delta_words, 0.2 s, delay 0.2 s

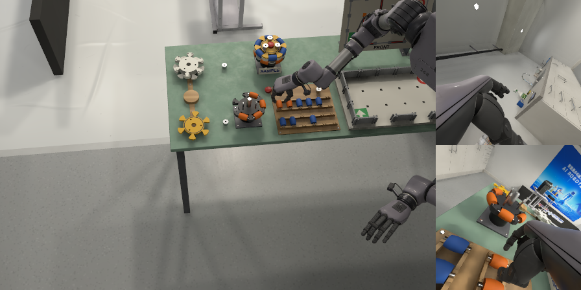R 302 1698 1252, 0 100 0, -100 0 8, 19, tips 15 23 124, 23 70 126, 5 44 74, -11 40 66, -27 38 59. L 528 1461 534, -44 65 -62, 64 71 29, 96, tips 15 12 123, 26 -105 124, 5 -106 125, -16 -106 122, -40 -102 103. Base. Camera 2556, 1 86 51, 100 -1 0

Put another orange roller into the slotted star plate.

R down 18 away 1 open 1t500500500i500500500m500500499r500500500l500500499 L right 0 B500500500
